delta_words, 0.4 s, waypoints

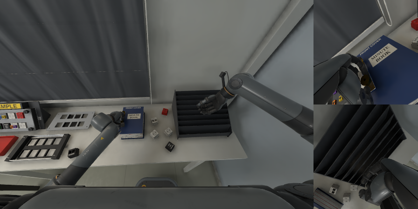R 249 470 374, -87 50 -3, 50 87 2, 13, tips 17 32 123, 25 62 125, 6 61 125, -14 62 121. L -240 621 352, 2 100 0, 4 0 -100, 16, tips 17 -24 108, 26 -68 109, 6 -43 73, -13 -40 65. Base. Head 0 50. Camera 723, 0 77 64, 100 0 0

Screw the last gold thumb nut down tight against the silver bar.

R right 0 tipaway 0 open 1t500500500i500500500m500500500r500500500 L near 5 ccw 55 close 3t500500500i499505500m500500501r500500502 B500500500
